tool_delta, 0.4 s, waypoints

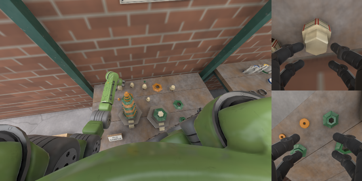R 477 640 143, 0 100 0, -89 0 46, 57, tips 18 -37 146, 18 36 147, -18 36 146, -18 -36 147. L -161 771 503, 5 93 37, -99 0 13, 46, tips 19 31 147, 18 -31 147, -18 -31 147, -18 31 147. Base. Camera 833, 0 87 49, 100 0 0

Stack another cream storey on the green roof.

R500500500500500500501i500500500m500501500r500499500 L504500508500499500475t500490498i500513497m500514497r500487497 B500500500
